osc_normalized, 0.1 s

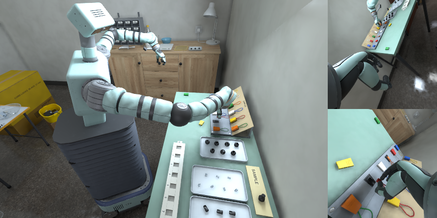R 647 -227 50, -1 -16 -99, 46 88 -15, 0, tips 14 28 90, 16 46 92, 5 36 59. L 501 364 162, 0 0 -100, -50 86 0, 16, tips 14 -19 90, 14 -60 92, 5 -36 62. Base. Camera 164 -821 688, 21 76 -62, 95 -31 -6

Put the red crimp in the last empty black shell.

[-0.001, -0.003, -0.002, -0.004, -0.004, -0.001, 1.00, 0.000, 0.000, 0.000, 0.000, 0.000, 0.000, 0.000, 0.000, 0.000, 0.000, 0.000, 0.000, 0.000, 0.000, 0.000, 0.58, 0.000, 0.000, 0.000, 0.000, 0.000, 0.000, 0.000, 0.000, 0.000, 0.000, 0.000, 0.000]
